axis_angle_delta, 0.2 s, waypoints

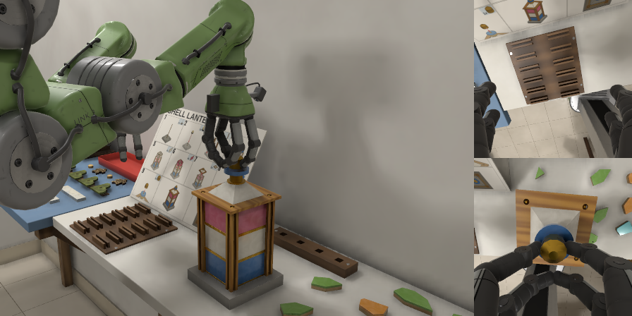R 478 57 272, -1 0 -100, 31 -95 0, 21, tips 19 -18 146, 18 20 146, -18 5 141, -18 -5 141. L 359 402 223, 0 0 -100, 0 -100 0, 126, tips 18 74 147, 18 -74 147, -18 -74 147, -18 74 147. Base. Camera 79 -736 561, 44 84 -30, 89 -46 1

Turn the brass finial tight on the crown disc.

right position: 0.0 0.5 0.1; rotation: 0.00 -0.02 -1.00 18.5; gripper: 0.6; thumb: -0.1 2.1 -0.8; index: 0.0 -2.9 -1.3; middle: 0.0 -1.3 -0.6; ring: 0.0 1.4 -0.6
left position: 0.0 0.0 0.0; rotation: 0.72 -0.69 0.00 0.1
base: 0.0 0.0 0.0
